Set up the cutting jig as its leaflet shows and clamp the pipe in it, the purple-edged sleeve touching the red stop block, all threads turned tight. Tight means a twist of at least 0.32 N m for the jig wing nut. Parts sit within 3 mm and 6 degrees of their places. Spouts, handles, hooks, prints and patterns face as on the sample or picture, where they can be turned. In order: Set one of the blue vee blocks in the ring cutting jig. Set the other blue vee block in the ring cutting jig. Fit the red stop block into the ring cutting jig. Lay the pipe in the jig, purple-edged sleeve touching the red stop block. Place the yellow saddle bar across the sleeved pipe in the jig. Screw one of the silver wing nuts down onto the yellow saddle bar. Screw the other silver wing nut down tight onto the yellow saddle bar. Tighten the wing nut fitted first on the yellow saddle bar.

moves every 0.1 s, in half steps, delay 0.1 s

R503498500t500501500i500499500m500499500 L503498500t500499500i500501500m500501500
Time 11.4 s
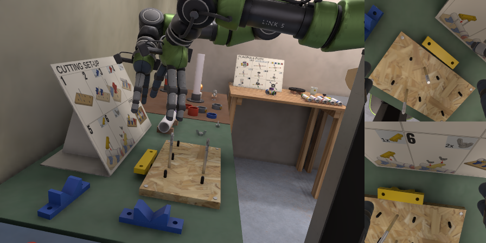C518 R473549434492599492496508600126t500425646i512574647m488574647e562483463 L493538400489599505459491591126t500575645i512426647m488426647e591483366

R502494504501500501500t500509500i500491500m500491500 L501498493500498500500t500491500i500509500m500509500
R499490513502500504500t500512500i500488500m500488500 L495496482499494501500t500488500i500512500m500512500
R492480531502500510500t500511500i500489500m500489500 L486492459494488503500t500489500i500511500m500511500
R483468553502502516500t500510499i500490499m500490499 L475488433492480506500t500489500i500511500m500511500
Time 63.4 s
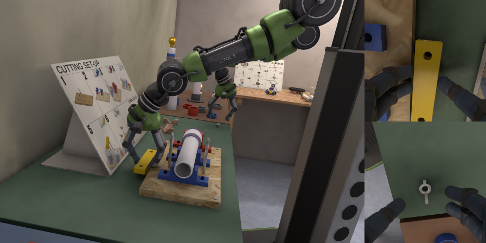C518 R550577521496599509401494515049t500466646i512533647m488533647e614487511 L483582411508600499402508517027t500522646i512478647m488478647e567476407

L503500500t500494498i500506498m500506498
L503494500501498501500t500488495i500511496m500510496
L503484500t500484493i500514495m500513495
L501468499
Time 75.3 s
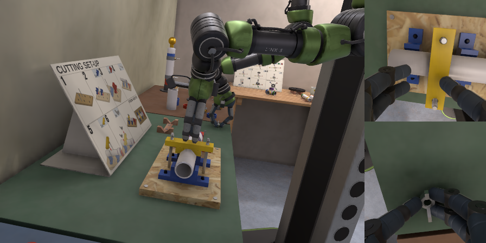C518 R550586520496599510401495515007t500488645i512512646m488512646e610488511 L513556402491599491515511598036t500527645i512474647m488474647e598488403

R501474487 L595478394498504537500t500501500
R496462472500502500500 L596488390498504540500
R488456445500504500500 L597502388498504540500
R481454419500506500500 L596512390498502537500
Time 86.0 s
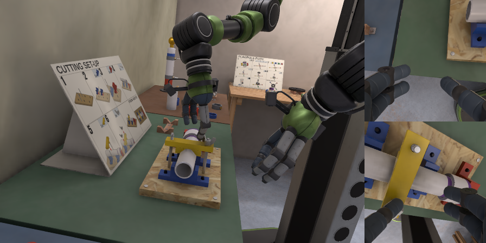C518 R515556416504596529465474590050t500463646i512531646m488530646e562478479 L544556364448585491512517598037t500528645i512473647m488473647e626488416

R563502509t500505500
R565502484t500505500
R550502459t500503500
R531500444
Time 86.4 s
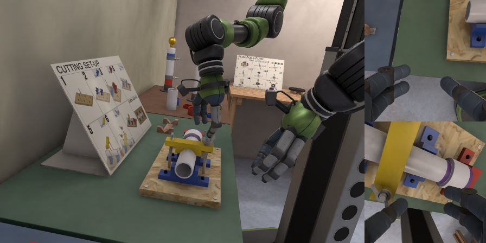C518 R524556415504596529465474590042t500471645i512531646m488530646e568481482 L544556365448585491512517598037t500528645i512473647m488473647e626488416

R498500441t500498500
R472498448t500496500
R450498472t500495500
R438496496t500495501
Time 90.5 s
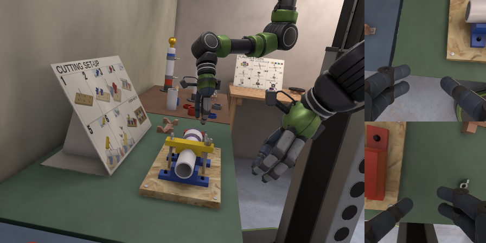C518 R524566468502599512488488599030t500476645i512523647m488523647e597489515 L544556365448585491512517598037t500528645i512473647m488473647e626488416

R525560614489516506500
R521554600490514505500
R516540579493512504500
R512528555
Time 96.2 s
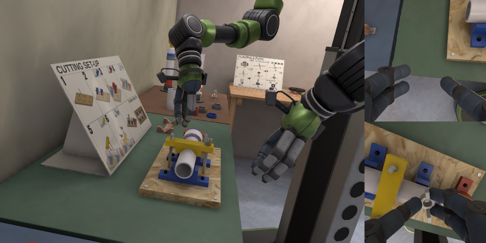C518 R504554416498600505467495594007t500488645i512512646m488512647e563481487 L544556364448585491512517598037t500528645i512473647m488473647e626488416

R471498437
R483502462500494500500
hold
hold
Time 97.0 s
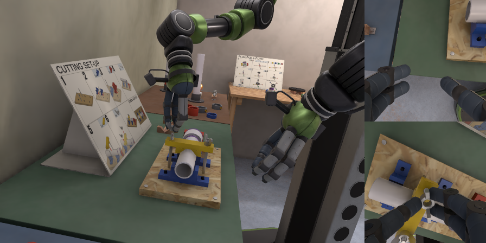C518 R500554408498600505463495593007t500488645i512512646m488512647e556475479 L544556364448585491512517598037t500528645i512473647m488473647e626488416

R500500503
R500502503501498501500
R500506503503496500500
R500508503504496501500
R503512503
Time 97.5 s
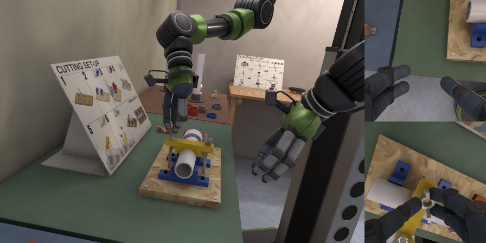C518 R500555408497600506462494592007t500488645i512512646m488512647e556475479 L544556364448585491512517598037t500528645i512473647m488473647e626488416

R503514503501498501500
R503518503
R500518503
R500516503
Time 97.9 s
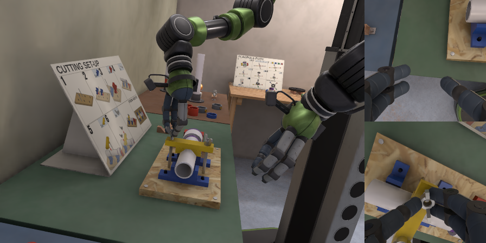C518 R500557408497600507461492592007t500488645i512512646m488512647e555474477 L544556364448585491512517598037t500528645i512473647m488473647e626488416

R501512501500504500500
R501506501500522500500
R500504503500546500500
R500502503500576500500
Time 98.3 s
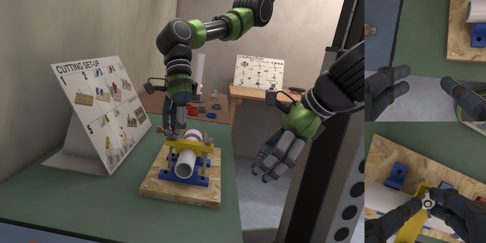C518 R500559408497600507470492595007t500488645i512511646m488512646e555474477 L544556364448585491512517598037t500528645i512473647m488473647e626488416

R497502503500600500500
R497502503500606500500
R497502503500598500500
R500502503499568501500
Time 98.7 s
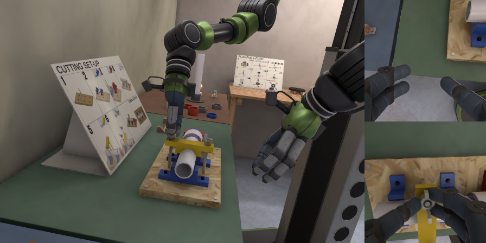C518 R499559408502600508521491597007t500488645i512511646m488512646e560477480 L544556364448585491512517598037t500528645i512473647m488473647e626488416

R500502503499540501500
hold
Rt500509497m500490496
hold
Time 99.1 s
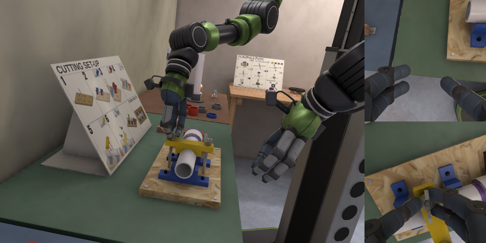C518 R499559408503600507537492593007t500488645i512511646m488512646e561478480 L544556365448585491512517598037t500528645i512473647m488473647e626488416

hold
R500498503t500507497i500494498m500493497
R499496501501498499500t500502499i500498499m500498499
R494490503507498501500t500499500i500501500m500501500
R490486505516498504500t500498500i500502500m500502500
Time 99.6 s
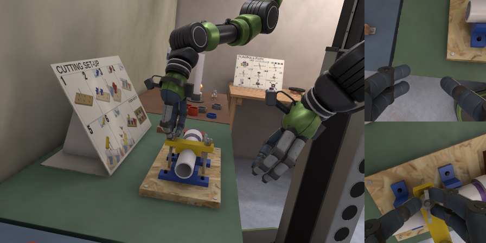C518 R499559408503600508537491593009t500487645i512512646m488513647e561478480 L544556364448585491512517598037t500528645i512473647m488473647e626489416

R485480513521498506500t500497500i500503500m500503500
R481476526523496508500t500496500i500504500m500504500
R483478542524492509500t500488500i500513500m500512499
R495486555523486508500t500485500i500516500m500515499
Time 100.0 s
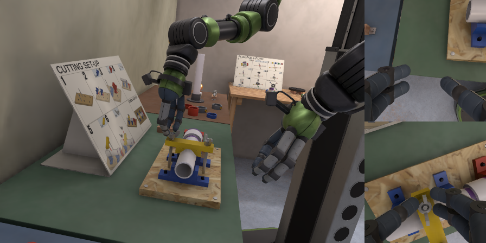C518 R497556410500598518536483592016t500483645i512515646m488517647e560477478 L544556364448585491512517598037t500528645i512473647m488473647e626488416

R515492563519480507500m500512500
R533494561514478505500t500493500i500508500
R551496545509478503500t500497500
R560498521504480501500
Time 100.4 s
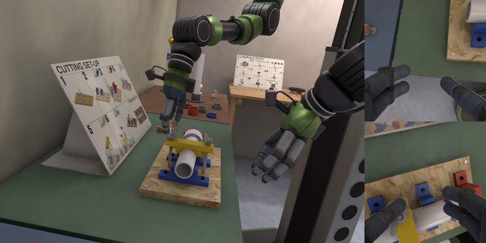C518 R498555419494596527528476593046t500467645i512530646m488530646e563479482 L544556364448585491512517598037t500528645i512473647m488473647e626488416

R556500490503480500500t500502500
R546500466501480499500
R524502448501478499500t500506500
R500502442500478497500t500503500
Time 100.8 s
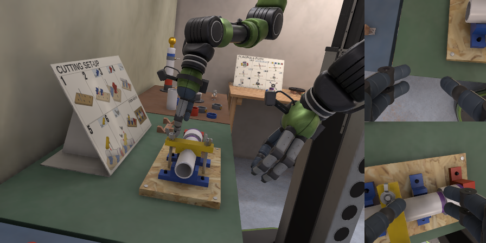C518 R505555418491596528518474595045t500469645i512531646m488531646e568482485 L544556365448585491512517598037t500528645i512473647m488473647e626488416

R463498452500478500500
R441498475500480500500t500498500
R434498506500480500500t500497501
R437496534497480500500t500496501
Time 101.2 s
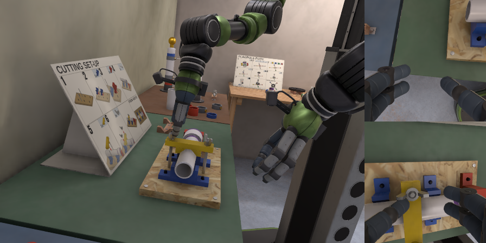C518 R499555411488595527505473596042t500471645i512531646m488531646e562477477 L544556364448585491512517598037t500528645i512473647m488473647e626488416

R458496556497480500500t500495501
R482498568499480501500
R515500563500480500500
R540502548500480500500
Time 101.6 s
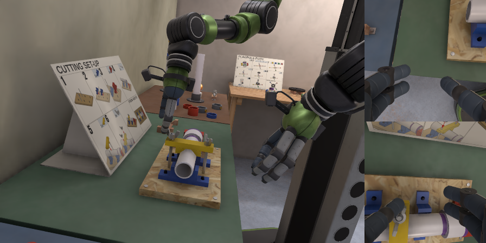C518 R494555418485596525496475597049t500464646i512531646m488531646e561478481 L544556364448585491512517598037t500528645i512473647m488473647e626488416

R557502518500480500500t500503499
R562502490500480500500t500505499
R550502462501480499500
R531502444501480499500
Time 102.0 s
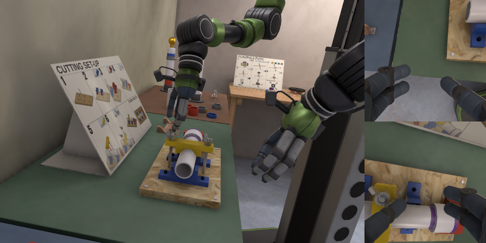C518 R501555421482596523486475596045t500469645i512531646m488531646e567482487 L544556365448585491512517598037t500528645i512473647m488473647e626488416

R498500438500480500500
R470500444500480500500
R445498468500480500500
R433496495500480500500t500497501
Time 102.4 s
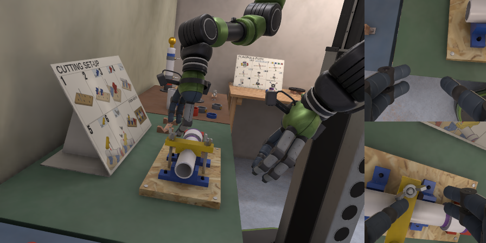C518 R501555412480596521475474593043t500471645i512531646m488531646e565480481 L544556364448585491512517598037t500528645i512473647m488473647e626488416

R436496525499480501500t500496501
R448496547499480501500t500496501
R475498562499480501500
R502500565500480500500
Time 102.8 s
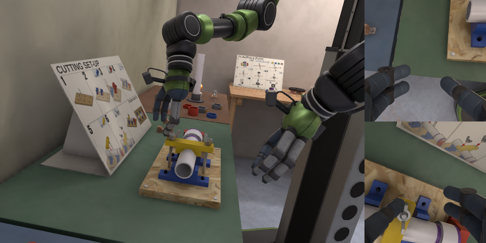C518 R492555414478596519465474590049t500465646i512531646m488531646e558476478 L544556364448585491512517598037t500528645i512473647m488473647e626488416

R533502550500480500500t500503499
R553502528500480500500
R561502500500480500500t500505499
R560502474501480499500t500504499
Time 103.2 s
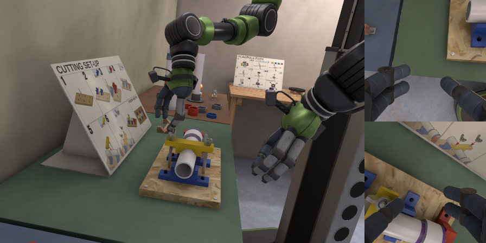C518 R496555420476596516456475586047t500467645i512531646m488531646e562480485 L544556364448585491512517598037t500528645i512473647m488473647e626488416

R540502452501480501500t500501500
R514500439501480501500
R479500444500480500500t500497501
R452498458500480500500
